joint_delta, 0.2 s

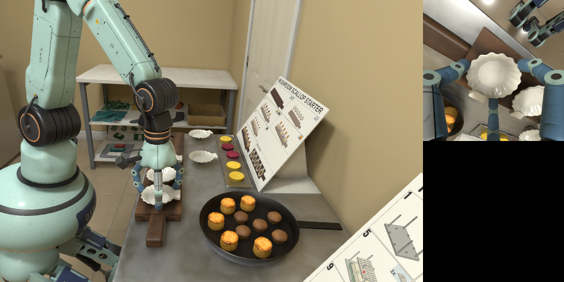R joints 28 -1 127 8 44 -132, 290 -159 47, 0 0 -100, -16 99 0, 81, tips 0 -48 147, 42 24 147, -42 24 147. Torso joints 172. Base. Camera 385 -740 466, 5 91 -42, 100 -2 7

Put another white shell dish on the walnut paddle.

R499500500499499502502t500498500i502501500m498501500 B500500500
